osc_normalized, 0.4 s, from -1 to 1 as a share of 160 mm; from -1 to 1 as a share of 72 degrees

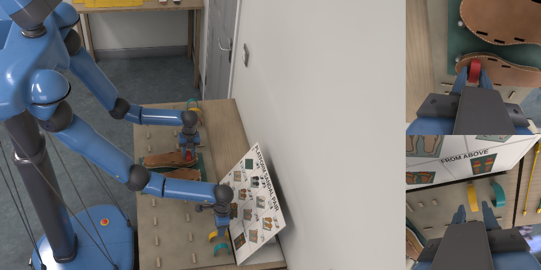R 627 -377 97, 0 0 -100, 1 -100 0, 40. L 553 58 79, -2 0 -100, -100 -2 2, 30. Base. Camera 378 -1263 1526, 13 70 -70, 99 -14 4

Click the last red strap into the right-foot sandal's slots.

[0.000, 0.000, 0.000, 0.000, 0.000, 0.000, 0.15, -0.003, -0.002, 0.059, 0.003, 0.005, -0.002, 0.14, 0.000, 0.000, 0.000]
